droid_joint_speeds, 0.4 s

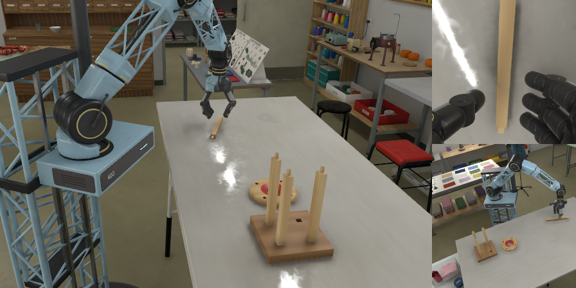R joints -57 41 23 95 -20 48 -100, 264 681 1025, 0 0 -100, -99 -15 0, 47, tips 0 -36 176, 30 34 178, 0 34 178, -30 34 178. Torso joints 585. Camera 777 -945 1683, -27 86 -43, 95 32 3

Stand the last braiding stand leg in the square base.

[-0.02, 0.09, -0.03, 0.02, -0.05, -0.10, 0.03, 0.80, 0.000, 0.013, 0.000, 0.000, -0.009, 0.000, 0.000, -0.016, 0.000, 0.000, -0.016, 0.000, 0.000]
